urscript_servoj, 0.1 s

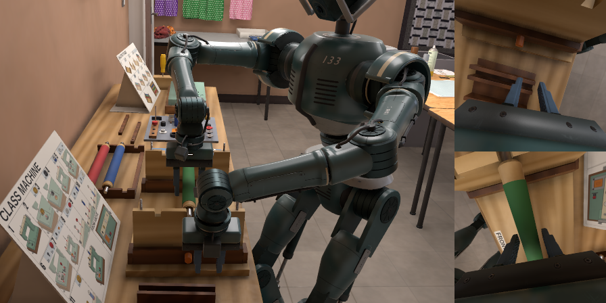R joints 96 14 -110 85 -82 73 8, 477 -27 137, 0 0 -100, 87 -50 0, 46. L joints 80 31 -95 59 -77 77 -94, 559 200 83, -13 -23 -97, -87 49 0, 32. Torso joints 393. Base. Camera 1001 857 651, -54 -76 -37, -82 57 5
servoj([1.6722, 0.2499, -1.9112, 1.4855, -1.4395, 1.2664, 0.1472]) # right
rq_move(148) # right
servoj([1.3886, 0.5390, -1.6662, 1.0350, -1.3404, 1.3374, -1.6359]) # left
rq_move(180) # left
set_torso([0.393])
set_base([0.000, 0.000, 0.0000])

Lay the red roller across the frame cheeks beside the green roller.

servoj([1.6786, 0.2520, -1.9068, 1.4887, -1.4346, 1.2722, 0.1472]) # right
set_base([0.000, 0.000, -0.0001])
